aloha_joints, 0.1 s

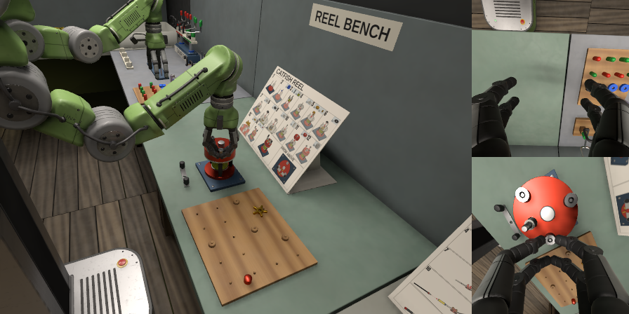R joints -8 3 33 83 106 164 141, 500 -138 130, 0 0 -100, 88 -47 0, 12, tips 18 -14 146, 18 14 146, -18 6 143, -18 -6 143. L joints 29 -14 78 52 111 159 -8, 446 401 203, 0 0 -100, -1 100 0, 108, tips 18 62 147, 18 -62 146, -18 -62 147, -18 62 147. Torso joints 787. Base. Camera 229 -758 588, 38 73 -57, 90 -43 6
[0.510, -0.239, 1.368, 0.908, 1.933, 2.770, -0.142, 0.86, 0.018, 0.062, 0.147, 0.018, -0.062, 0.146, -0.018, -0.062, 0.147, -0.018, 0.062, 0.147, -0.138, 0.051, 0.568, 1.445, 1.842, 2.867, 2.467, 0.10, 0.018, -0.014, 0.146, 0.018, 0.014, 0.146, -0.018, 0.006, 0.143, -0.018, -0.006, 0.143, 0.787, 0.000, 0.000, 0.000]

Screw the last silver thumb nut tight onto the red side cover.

[0.509, -0.240, 1.369, 0.909, 1.933, 2.771, -0.142, 0.86, 0.019, 0.063, 0.146, 0.018, -0.062, 0.147, -0.018, -0.062, 0.147, -0.018, 0.062, 0.147, -0.147, 0.035, 0.579, 1.453, 1.824, 2.885, 2.756, 0.00, 0.018, -0.005, 0.142, 0.018, 0.001, 0.140, -0.018, 0.002, 0.141, -0.018, -0.002, 0.141, 0.787, 0.000, 0.000, 0.000]
